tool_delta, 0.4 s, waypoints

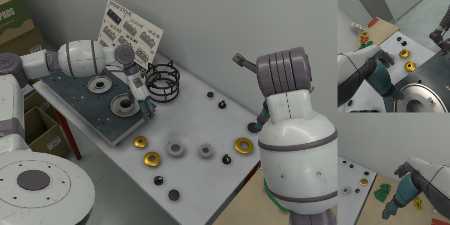R 287 601 486, 0 100 0, 77 0 63, 119, tips 21 -14 152, 30 130 154, 6 130 155. L -119 1045 856, 0 100 -2, -62 1 78, 95, tips 21 0 153, 30 -115 155, 5 -116 155. Base. Camera 1183, 1 78 62, 100 -1 0

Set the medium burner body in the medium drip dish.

R500500500t500500500i500500500m500500500 L472358525500500539501t500500500i500500499m500500500 B500500500
